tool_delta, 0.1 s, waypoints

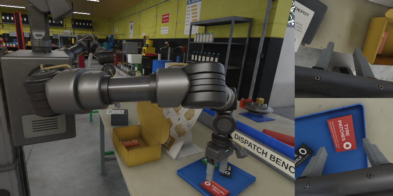R 276 450 601, 1 100 0, -79 1 -62, 73. L -162 366 1087, 28 96 -10, 39 -21 -90, 40. Base. Camera 1327, 1 28 96, 100 -5 0

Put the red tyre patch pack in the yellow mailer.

R503497500500500502501 L499501499500500500500 B500500500
